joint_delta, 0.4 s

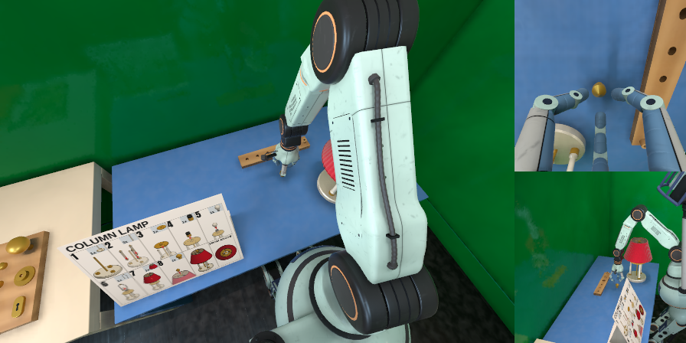R joints 6 38 117 3 17 19, 405 -48 73, 0 0 -100, 88 -47 0, 39, tips 0 -28 147, 24 14 146, -24 14 147. Torso joints 280. Base. Head -18 61. Camera 35 189 793, 46 -15 -87, -31 -95 0

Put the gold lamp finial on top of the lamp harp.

R500513500503485499500t500501499i500500501m500500500 B500500500 E501500
